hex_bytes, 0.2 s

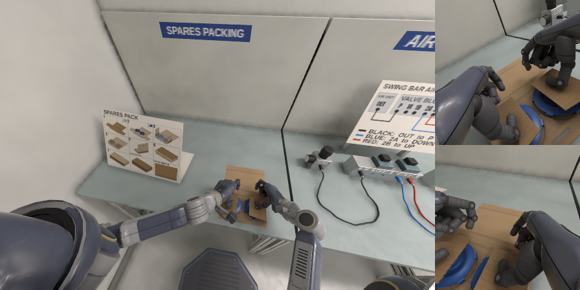R 163 625 261, -58 80 18, 15 -11 98, 30, tips 16 16 107, 16 78 107, 6 44 74, -10 41 66, -21 39 60. L 79 618 257, 41 91 8, -43 27 -86, 29, tips 16 -17 107, 16 -77 108, 6 -44 75, -10 -40 66, -22 -39 60. Base. Camera 657, 0 74 67, 100 0 0

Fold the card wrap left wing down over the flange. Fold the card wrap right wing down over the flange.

7F884080582787080BB1A8008008008008008008008008008008008008008008008448107FF81671299CB1B800800800800800800800800800800800800800800800800800800
